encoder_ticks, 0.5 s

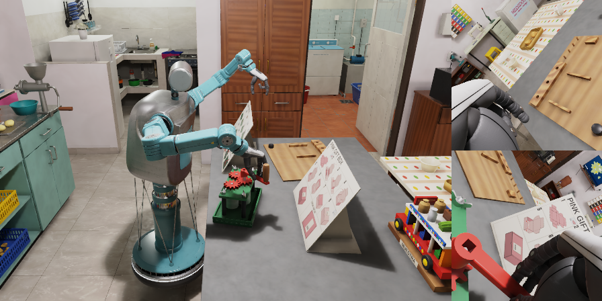R joints 126 71 -103 82 110 -60 -38, 585 -438 189, 20 -11 -97, 74 66 8, 12, tips 14 31 124, 27 56 125, 6 59 126. L joints 130 66 -76 105 88 -96 39, 492 335 314, 0 -1 -100, -100 0 0, 42, tips 15 -8 124, 15 -86 126, 6 -44 74. Torso joints 230. Base. Camera 731 -1680 854, -20 89 -41, 98 21 -1
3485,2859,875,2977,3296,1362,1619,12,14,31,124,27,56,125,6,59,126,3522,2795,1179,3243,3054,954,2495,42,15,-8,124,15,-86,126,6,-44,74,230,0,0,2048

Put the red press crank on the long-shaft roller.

3487,2865,877,2981,3296,1358,1617,0,21,65,109,20,40,117,5,42,117,3522,2795,1179,3244,3055,955,2495,41,15,-8,124,15,-86,125,6,-44,74,230,0,0,2048
